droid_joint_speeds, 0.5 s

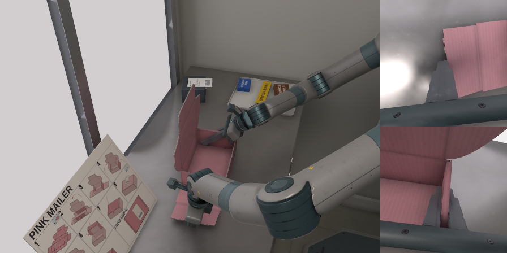R joints 38 19 -64 94 -2 -66 62, 726 -44 25, 78 9 -62, 11 -99 0, 9. L joints 83 55 -116 94 82 -42 50, 632 362 29, 23 -19 -96, 11 -97 22, 0. Torso joints 784. Base. Camera 313 1112 1051, 30 -73 -61, -93 -35 -4

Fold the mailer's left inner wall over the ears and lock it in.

[0.00, 0.00, 0.00, 0.00, 0.00, 0.00, 0.00, 1.00, -0.38, 0.09, 0.41, -0.19, 0.92, 0.21, -0.90, 1.00, 0.000, 0.000, 0.000, -0.002]
